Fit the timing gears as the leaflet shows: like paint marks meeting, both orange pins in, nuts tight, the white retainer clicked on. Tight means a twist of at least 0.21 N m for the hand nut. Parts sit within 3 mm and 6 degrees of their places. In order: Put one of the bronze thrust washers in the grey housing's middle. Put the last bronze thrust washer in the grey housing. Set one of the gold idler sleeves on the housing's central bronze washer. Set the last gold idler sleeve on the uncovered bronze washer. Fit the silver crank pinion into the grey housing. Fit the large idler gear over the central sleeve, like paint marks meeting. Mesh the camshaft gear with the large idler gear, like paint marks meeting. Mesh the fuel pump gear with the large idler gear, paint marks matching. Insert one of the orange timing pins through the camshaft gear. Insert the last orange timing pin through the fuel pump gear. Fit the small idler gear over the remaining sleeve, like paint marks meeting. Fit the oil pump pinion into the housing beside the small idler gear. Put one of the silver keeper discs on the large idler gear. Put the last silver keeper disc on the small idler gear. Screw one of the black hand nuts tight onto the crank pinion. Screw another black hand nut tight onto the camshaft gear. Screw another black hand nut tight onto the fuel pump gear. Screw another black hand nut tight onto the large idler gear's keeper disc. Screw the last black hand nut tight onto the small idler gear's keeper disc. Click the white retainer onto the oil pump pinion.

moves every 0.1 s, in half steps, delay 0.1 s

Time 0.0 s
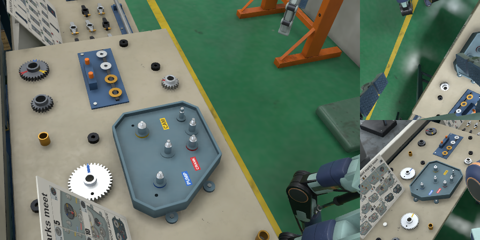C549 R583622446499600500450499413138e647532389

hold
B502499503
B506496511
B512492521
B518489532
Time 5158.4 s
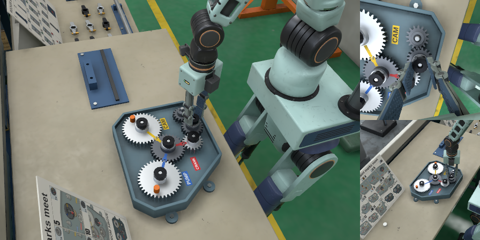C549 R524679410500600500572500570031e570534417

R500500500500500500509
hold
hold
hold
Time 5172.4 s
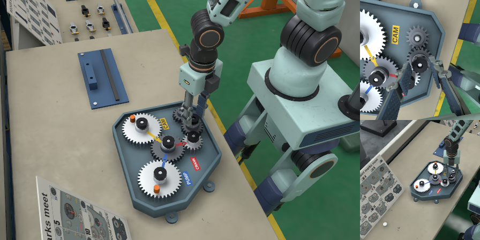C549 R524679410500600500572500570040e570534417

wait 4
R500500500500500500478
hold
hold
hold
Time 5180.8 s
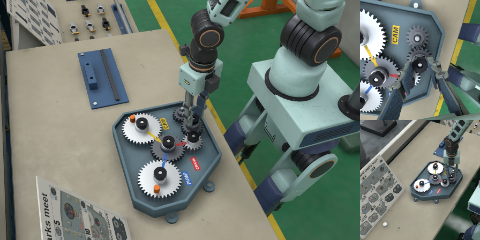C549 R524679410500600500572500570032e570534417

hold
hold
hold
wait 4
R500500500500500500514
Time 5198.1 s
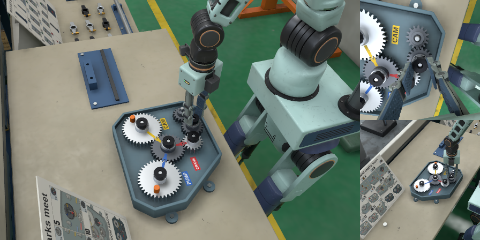C549 R524679410500600500572500570032e570534417

hold
hold
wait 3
R500500500500500500514
R500500500500500500509
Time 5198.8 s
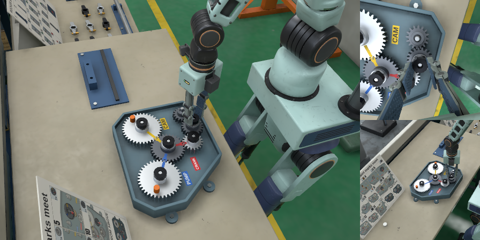C549 R524679410500600500572500570031e570534417

hold
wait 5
R500500500500500500478
hold
hold
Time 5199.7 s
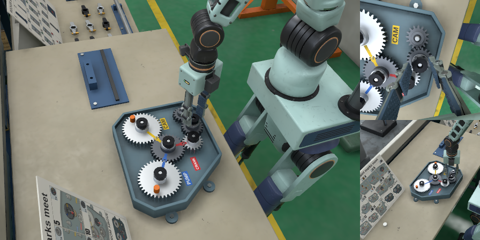C549 R524679410500600500572500570040e570534417

hold
hold
hold
hold
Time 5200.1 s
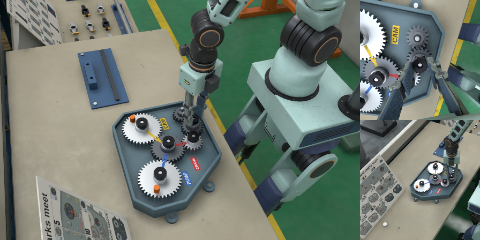C549 R524679410500600500572500570031e570534417

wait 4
R500500500500500500515
R500500500500500500509
hold
hold
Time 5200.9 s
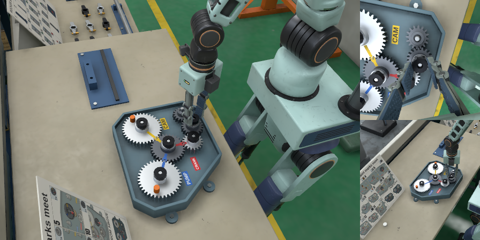C549 R524679410500600500572500570038e570534417

hold
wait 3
R500500500500500500478
hold
hold
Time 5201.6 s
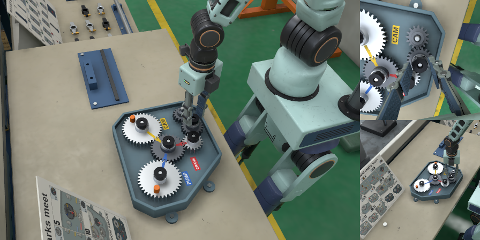C549 R524679410500600500572500570034e570534417

hold
hold
hold
hold
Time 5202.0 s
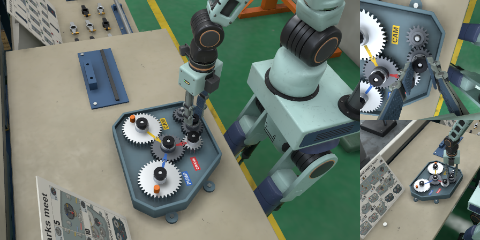C549 R524679410500600500572500570031e570534417

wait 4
R500500500500500500514
R500500500500500500509
hold
hold
hold
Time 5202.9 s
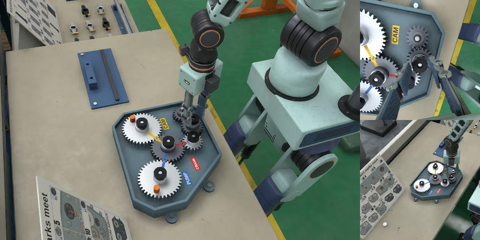C549 R524679410500600500572500570041e570534417

hold
hold
hold
R500500500500500500478
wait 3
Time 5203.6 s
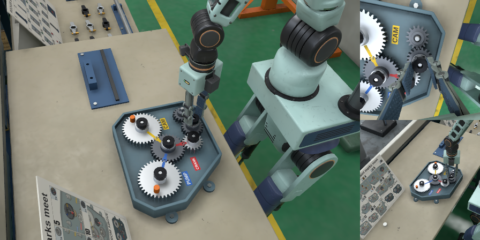C549 R524679410500600500572500570032e570534417

hold
hold
hold
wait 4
R500500500500500500514
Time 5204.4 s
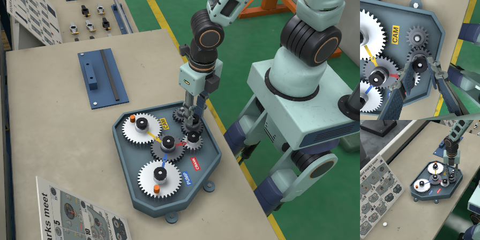C549 R524679410500600500572500570031e570534417

R500500500500500500509
hold
hold
hold
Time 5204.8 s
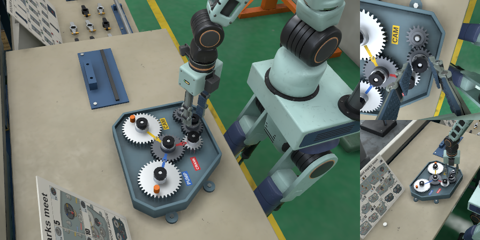C549 R524679410500600500572500570041e570534417

hold
hold
hold
R500500500500500500478
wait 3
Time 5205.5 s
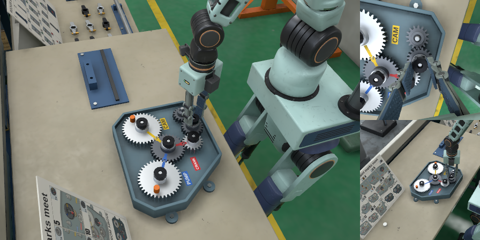C549 R524679410500600500572500570032e570534417

hold
hold
hold
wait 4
R500500500500500500514
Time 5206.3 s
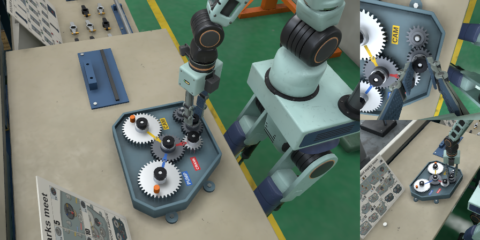C549 R524679410500600500572500570031e570534417

R500500500500500500509
hold
hold
hold
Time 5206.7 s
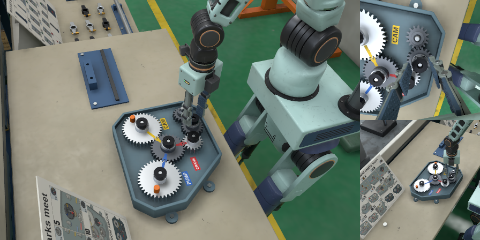C549 R524679410500600500572500570041e570534417

hold
hold
hold
R500500500500500500478
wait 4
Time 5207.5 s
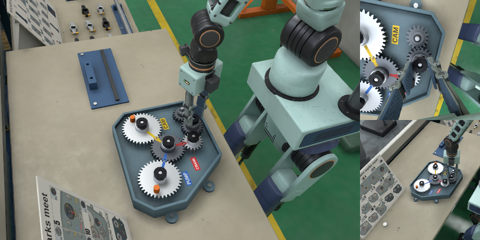C549 R524679410500600500572500570032e570534417

hold
hold
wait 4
R500500500500500500514
R500500500500500500509
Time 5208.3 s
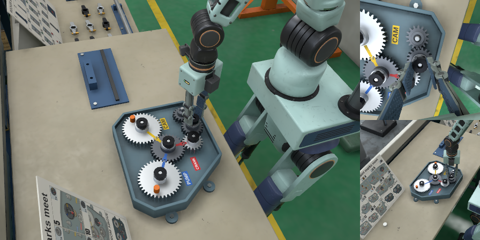C549 R524679410500600500572500570031e570534417

hold
hold
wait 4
R500500500500500500478
hold
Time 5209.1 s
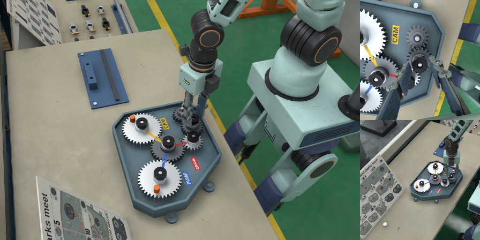C549 R524679410500600500572500570041e570534417

hold
hold
hold
hold
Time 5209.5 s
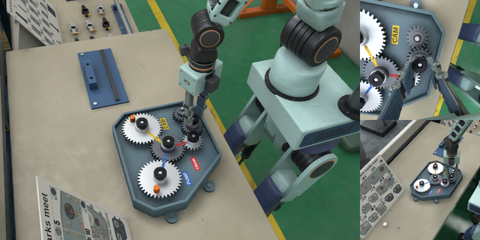C549 R524679410500600500572500570032e570534417

hold
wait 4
R500500500500500500514
R500500500500500500509
hold
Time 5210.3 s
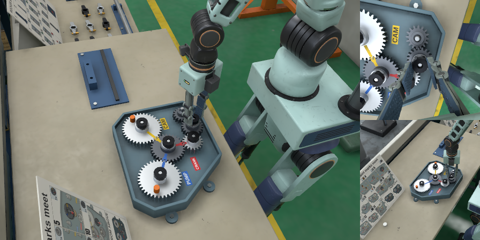C549 R524679410500600500572500570036e570534417

hold
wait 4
R500500500500500500478
hold
hold
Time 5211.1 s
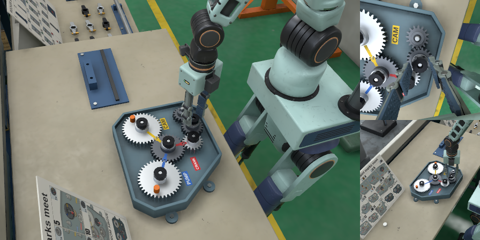C549 R524679410500600500572500570036e570534417

hold
hold
hold
hold
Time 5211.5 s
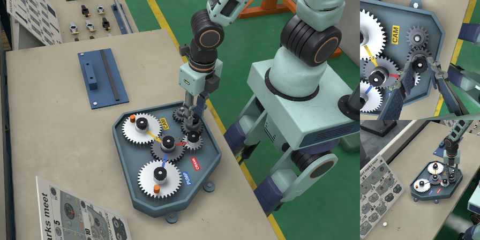C549 R524679410500600500572500570031e570534417

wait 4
R500500500500500500515
R500500500500500500509
hold
hold
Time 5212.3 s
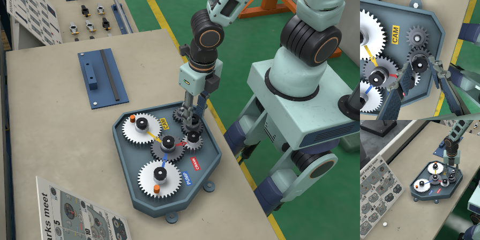C549 R524679410500600500572500570041e570534417

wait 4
R500500500500500500478
hold
hold
hold
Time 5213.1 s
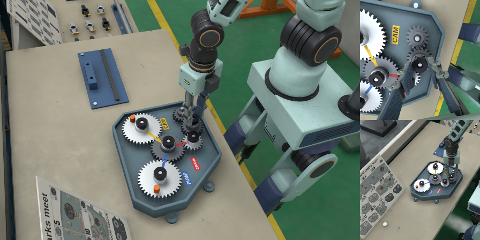C549 R524679410500600500572500570032e570534417

hold
hold
hold
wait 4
R500500500500500500514
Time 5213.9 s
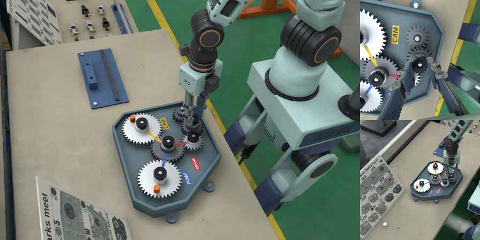C549 R524679410500600500572500570031e570534417

R500500500500500500509
hold
hold
hold
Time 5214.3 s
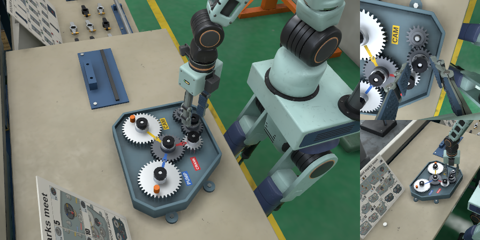C549 R524679410500600500572500570046e570534417

hold
hold
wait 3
R500500500500500500478
hold
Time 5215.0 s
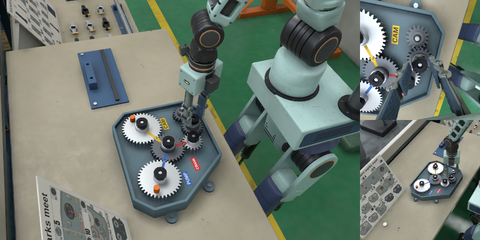C549 R524679410500600500572500570040e570534417

hold
hold
hold
hold
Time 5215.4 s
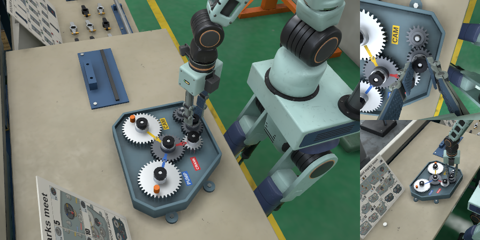C549 R524679410500600500572500570032e570534417

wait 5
R500500500500500500515
R500500500500500500509
hold
hold
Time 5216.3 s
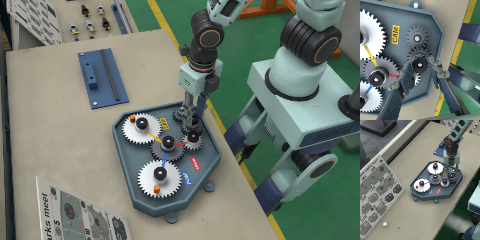C549 R524679410500600500572500570041e570534417

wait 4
R500500500500500500478
hold
hold
hold
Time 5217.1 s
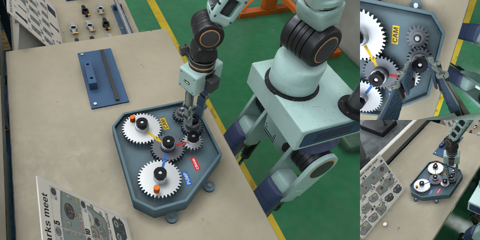C549 R524679410500600500572500570032e570534417

hold
hold
hold
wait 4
R500500500500500500514
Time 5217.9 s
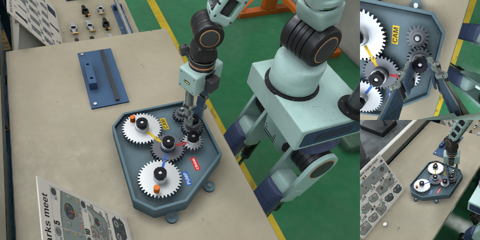C549 R524679410500600500572500570031e570534417

R500500500500500500509
hold
hold
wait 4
R500500500500500500478
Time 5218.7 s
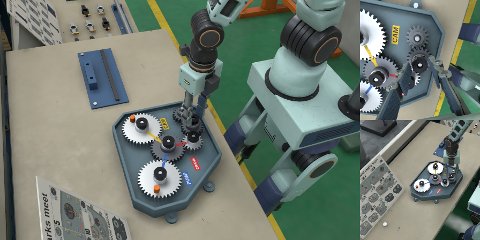C549 R524679410500600500572500570040e570534417

hold
hold
hold
hold
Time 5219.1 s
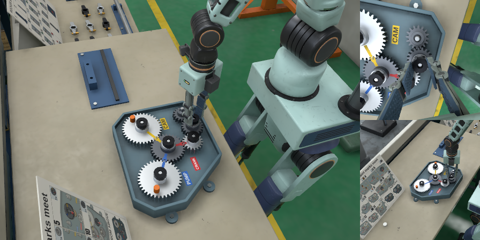C549 R524679410500600500572500570032e570534417

hold
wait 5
R500500500500500500514
R500500500500500500509
hold
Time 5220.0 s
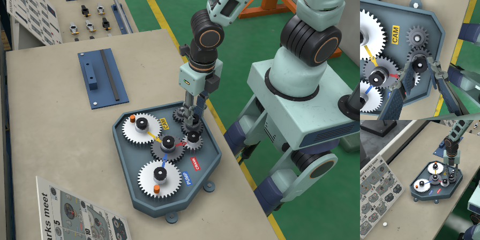C549 R524679410500600500572500570032e570534417

hold
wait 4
R500500500500500500478
hold
hold
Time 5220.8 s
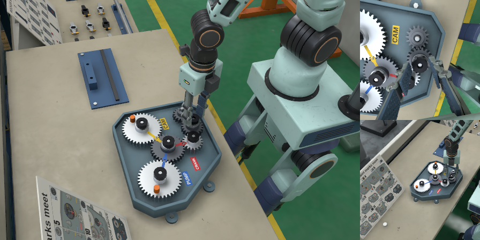C549 R524679410500600500572500570038e570534417

hold
hold
hold
hold
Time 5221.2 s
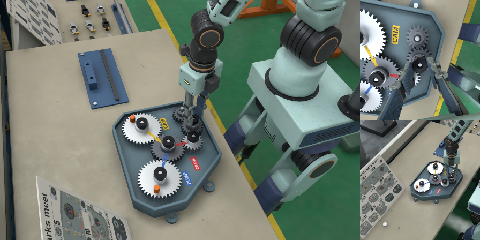C549 R524679410500600500572500570031e570534417

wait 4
R500500500500500500514
R500500500500500500509
hold
hold
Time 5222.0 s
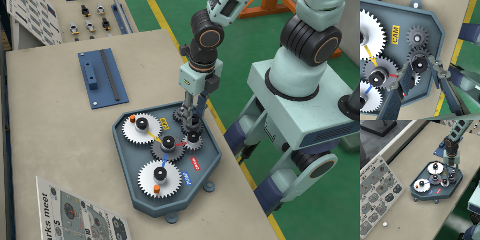C549 R524679410500600500572500570041e570534417

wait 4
R500500500500500500478
hold
hold
hold
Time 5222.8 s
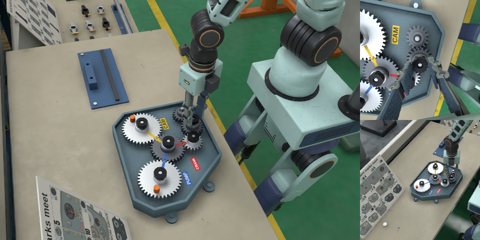C549 R524679410500600500572500570032e570534417

hold
hold
hold
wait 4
R500500500500500500514
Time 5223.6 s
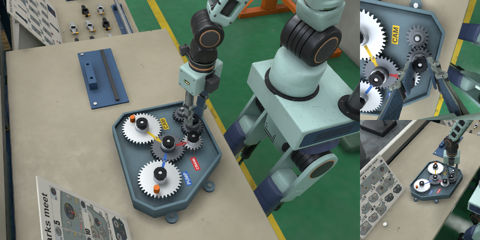C549 R524679410500600500572500570031e570534417

R500500500500500500509
hold
hold
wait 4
R500500500500500500478
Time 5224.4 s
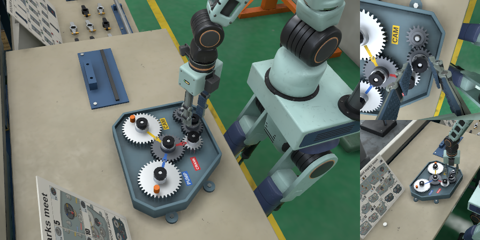C549 R524679410500600500572500570041e570534417

hold
hold
hold
hold
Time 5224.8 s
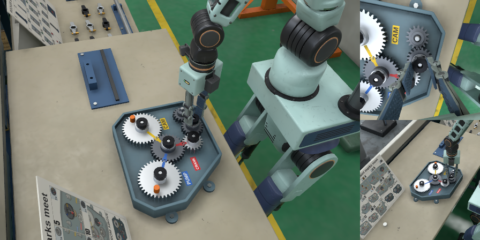C549 R524679410500600500572500570032e570534417

hold
hold
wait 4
R500500500500500500514
R500500500500500500509
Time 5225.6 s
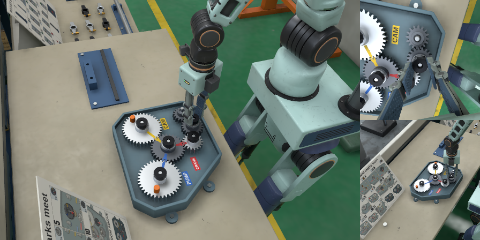C549 R524679410500600500572500570031e570534417

hold
hold
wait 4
R500500500500500500478
hold
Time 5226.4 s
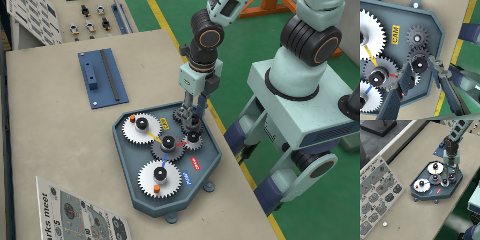C549 R524679410500600500572500570041e570534417

hold
hold
hold
hold
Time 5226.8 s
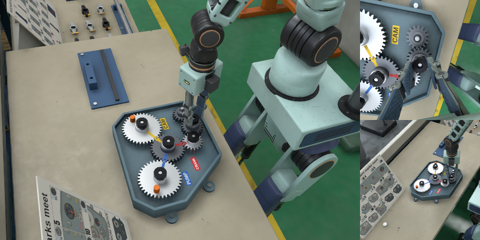C549 R524679410500600500572500570032e570534417

hold
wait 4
R500500500500500500515
R500500500500500500509
hold
